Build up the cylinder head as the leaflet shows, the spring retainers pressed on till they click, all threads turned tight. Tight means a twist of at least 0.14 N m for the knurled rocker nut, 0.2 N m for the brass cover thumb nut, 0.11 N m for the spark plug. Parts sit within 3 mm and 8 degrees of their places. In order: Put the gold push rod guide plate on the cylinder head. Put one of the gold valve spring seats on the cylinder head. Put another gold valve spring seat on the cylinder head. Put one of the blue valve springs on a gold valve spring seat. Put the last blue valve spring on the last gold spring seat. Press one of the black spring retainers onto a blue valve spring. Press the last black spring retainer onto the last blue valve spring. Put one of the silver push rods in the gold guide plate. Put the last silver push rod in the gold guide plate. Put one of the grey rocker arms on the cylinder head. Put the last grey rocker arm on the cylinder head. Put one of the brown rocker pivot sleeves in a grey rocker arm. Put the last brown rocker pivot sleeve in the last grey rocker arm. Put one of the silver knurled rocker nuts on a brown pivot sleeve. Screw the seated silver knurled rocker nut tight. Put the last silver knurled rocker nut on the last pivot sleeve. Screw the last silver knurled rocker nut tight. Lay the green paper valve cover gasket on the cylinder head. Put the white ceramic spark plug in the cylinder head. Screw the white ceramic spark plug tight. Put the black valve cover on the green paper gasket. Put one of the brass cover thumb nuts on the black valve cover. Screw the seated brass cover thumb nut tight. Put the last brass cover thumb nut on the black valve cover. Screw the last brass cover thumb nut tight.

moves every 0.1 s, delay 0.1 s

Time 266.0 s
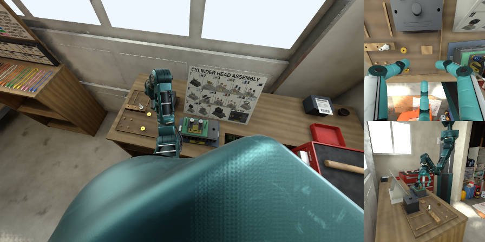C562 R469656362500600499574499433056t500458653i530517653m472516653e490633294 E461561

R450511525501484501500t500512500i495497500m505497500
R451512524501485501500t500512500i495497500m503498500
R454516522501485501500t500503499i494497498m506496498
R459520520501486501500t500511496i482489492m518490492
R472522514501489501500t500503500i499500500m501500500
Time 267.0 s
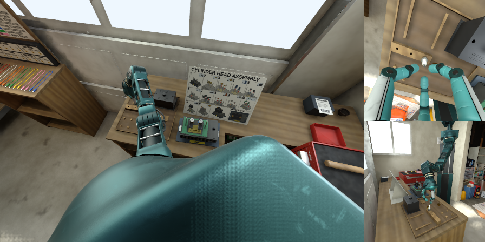C562 R437669377500600500594500465027t500477652i518511652m481511652e474616308 E461561

hold
R500512500500499500500
R501524500500498500500
R501531499
R500531500
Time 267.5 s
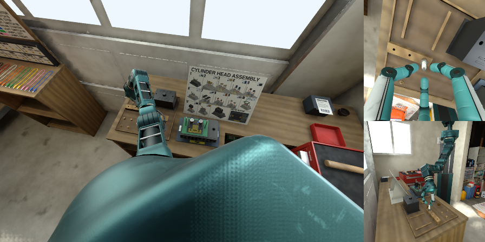C562 R438676377500600500594500466031t500476652i520512653m480512652e474617308 E461561

R500529500
R500524500
R500515500
hold
hold
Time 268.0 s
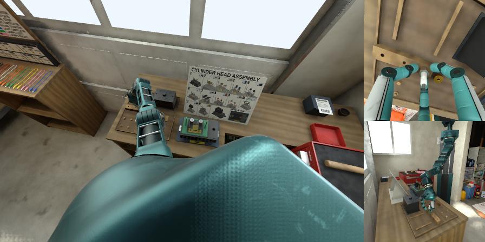C562 R438688377500600500594500466031t500476652i520512653m480512652e474614310 E461561

hold
hold
Rt500504500i495497500m504497500
hold
Rt500504501i495497500
Rt500504501i495497500m505497500
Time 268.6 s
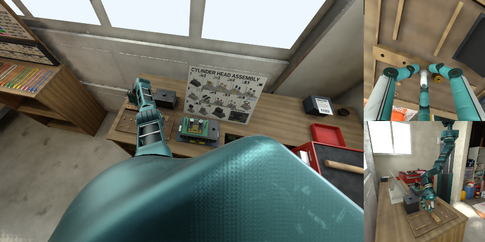C562 R438688377500600500594500466023t500479652i517510653m483510653e474614310 E461561

Rt500505500i495497500
Rt500504500i495497500m505497500
Rt500503498i496498498m503498498
Rt500506497i492496495m507496496
Rt500508496i490494494m509495495
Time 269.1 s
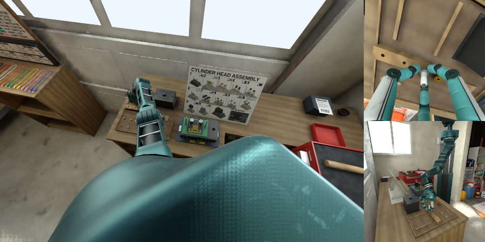C562 R437688377500600500594500466018t500482653i514508654m485508653e474614310 E461561

hold
hold
Ri491495495
hold
R500500500
hold
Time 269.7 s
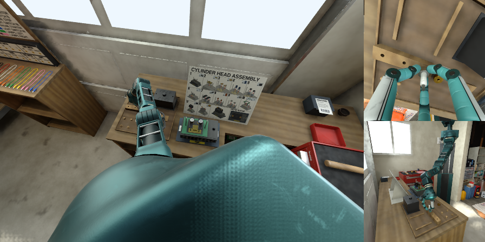C562 R438688377500600500594500466016t500482653i513508653m486508653e474614310 E461561

hold
R500498500e500497500
R500491500e500491500
R500482500e500484499
R500476499e500481499
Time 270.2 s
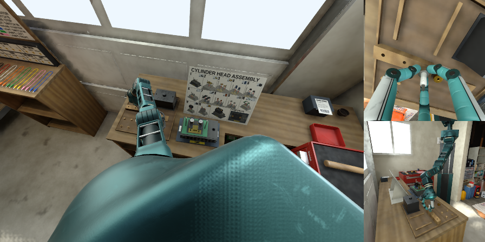C562 R438688377500600500594500466016t500482653i513508653m486508653e474614310 E461561

R500473499e500480498
R500475500e500479499
R500479500e500478500
R500487500e499477502
hold
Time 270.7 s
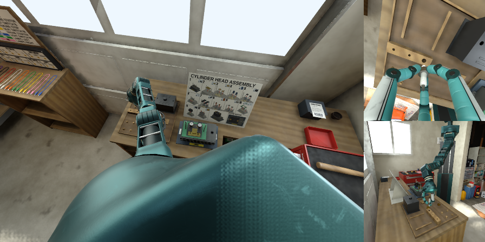C562 R438687377500600500594500466016t500482653i513508653m486508653e474615309 E461561

R500499500
hold
hold
hold
R514495496
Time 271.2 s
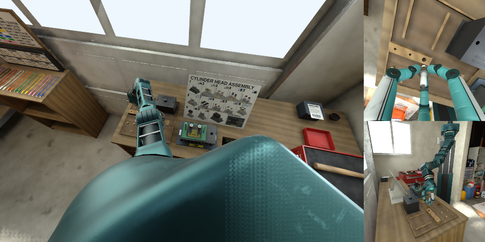C562 R438688377500600500594500466016t500482653i513508653m486508653e474614310 E461561

R529490491
R546486486
R556482484500501500500
R562481483
R563482483499502499500
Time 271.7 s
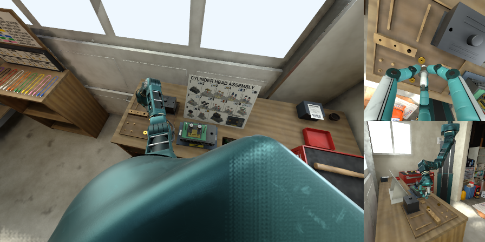C562 R454682372500600501594501466016t500482653i513508653m486508653e484627301 E461561

R562483484499503499500
R562483485499505500500
R563484484499507500500
R563485483499509499500
R562486482499510499500
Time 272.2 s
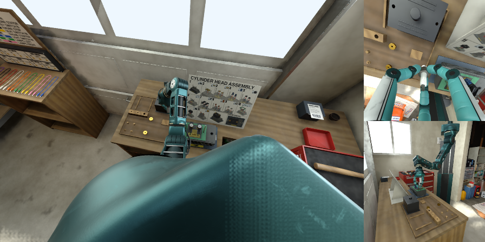C562 R487673363499600501591501459016t500482653i513508653m486508653e499634292 E461561

R561488481499511500500
R560490478499512500500
R559492475499511499500i492495496m509494495
R559494472500511499500
R557499470500510499500
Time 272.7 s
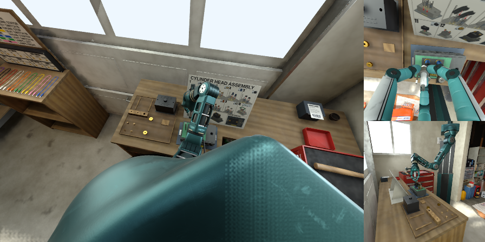C562 R519668352500600500581500442016t500482653i513508653m486508653e511637286 E461561

R553508470499510500500
R548518471499509500500
R539533477500509499500
R528544483500508499500
R515542490499505499500
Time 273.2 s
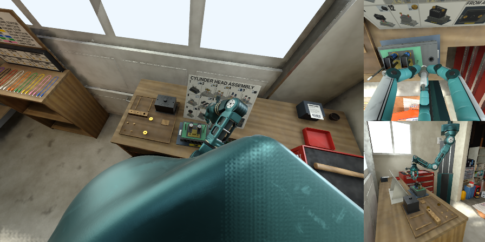C562 R545675338500600501570501428016t500482653i513508653m486508652e519639276 E461561

R506532496500503499500
R501517500
hold
hold
hold
